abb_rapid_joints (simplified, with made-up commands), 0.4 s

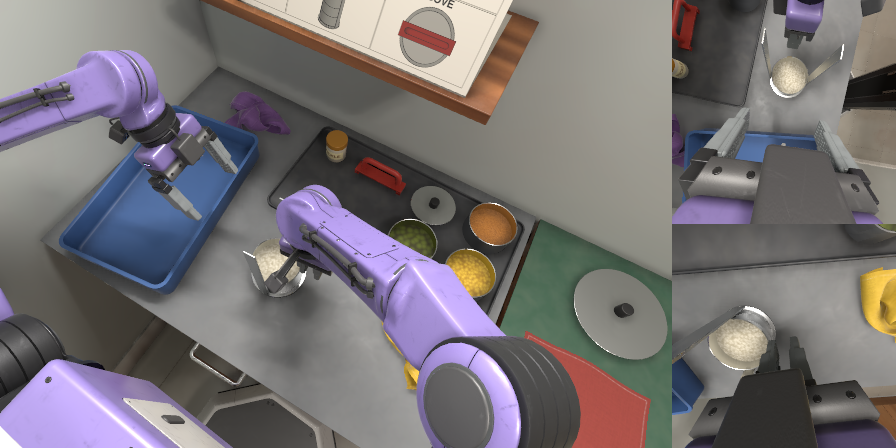R joints 129 -8 50 91 -25 -64 77, 429 77 95, 1 0 -100, 15 -99 0, 18. L joints 142 83 52 120 -29 -99 -18, 411 271 223, 4 -43 -90, -100 -9 0, 94. Torso joints 682. Base. Camera 219 -79 798, 40 22 -89, 55 -84 4
T_ROB_R: MoveAbsJ [128.6,-8.4,50.2,90.8,-24.8,-63.8,77.3], v10, fine, tool0;
T_ROB_R: g_MoveTo 18.4;
T_ROB_L: MoveAbsJ [142.0,82.9,52.1,120.4,-29.0,-98.6,-18.1], v10, fine, tool0;
T_ROB_L: g_MoveTo 93.8;
Set_torso [682.1];
Set_base [0.0,0.0,0.0];

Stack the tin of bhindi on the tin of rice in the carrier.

T_ROB_R: MoveAbsJ [130.2,0.3,44.5,93.3,-23.8,-64.1,78.5], v200, fine, tool0;
T_ROB_L: MoveAbsJ [142.0,82.9,52.1,120.4,-29.0,-98.7,-18.1], v10, fine, tool0;
T_ROB_L: g_MoveTo 94.0;
Set_base [0.2,0.0,0.0];
